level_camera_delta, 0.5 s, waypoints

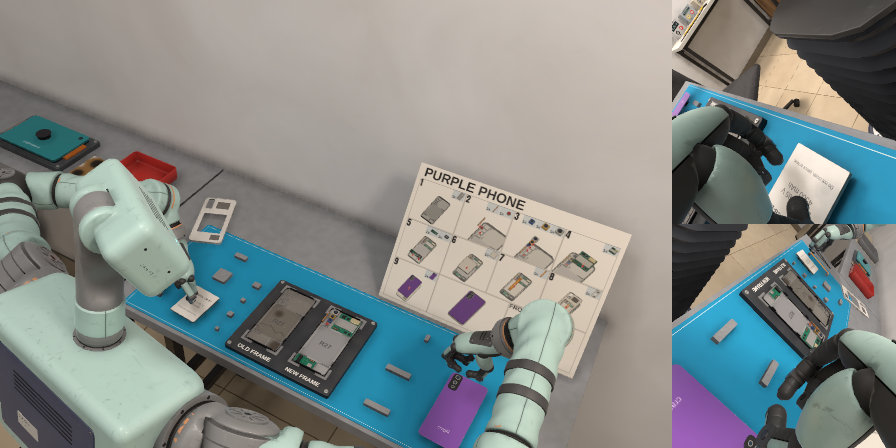R 260 933 693, 0 100 0, -85 0 53, 1, tips 15 29 91, 15 50 92, 6 36 62. L -265 1012 929, 1 100 0, -60 1 80, 19, tips 14 -18 90, 14 -61 92, 5 -37 63. Base. Camera 1053, 3 66 75, 100 -4 0

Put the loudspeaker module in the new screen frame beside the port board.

R500500500500500500501t499500500i500500500m500500500 L407508553499517502499t500500500i500500500m500500500 B500500500
